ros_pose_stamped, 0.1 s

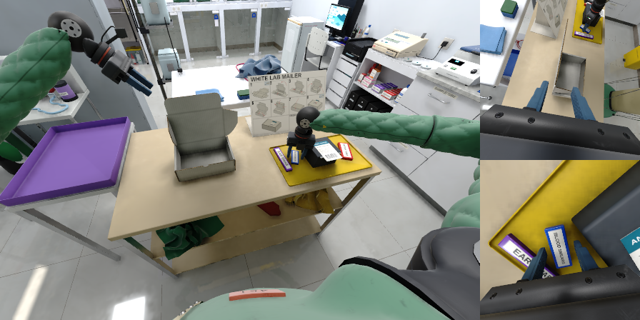R 639 -416 842, 0 0 -100, -43 -90 0, 53. L 788 143 1164, 0 -62 -79, -100 0 0, 45. Base. Head -14 47. Camera 140 -21 1444, 66 -16 -74, -24 -97 0
right_pose: {position: {x: 0.6386, y: -0.4160, z: 0.8422}, orientation: {x: 0.975, y: -0.223, z: 0.000, w: 0.001}}
right_gripper: {position: 0.0532}
left_pose: {position: {x: 0.7878, y: 0.1431, z: 1.1638}, orientation: {x: 0.669, y: -0.668, z: 0.229, w: 0.232}}
left_gripper: {position: 0.0449}
base: {forward: 0.0000, left: 0.0000, turn_left: 0.000}
head: {pan: -0.243, tilt: 0.821}

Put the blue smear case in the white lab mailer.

right_pose: {position: {x: 0.6392, y: -0.4157, z: 0.8397}, orientation: {x: 0.975, y: -0.223, z: 0.000, w: 0.001}}
left_pose: {position: {x: 0.7881, y: 0.1431, z: 1.1635}, orientation: {x: 0.669, y: -0.668, z: 0.229, w: 0.232}}
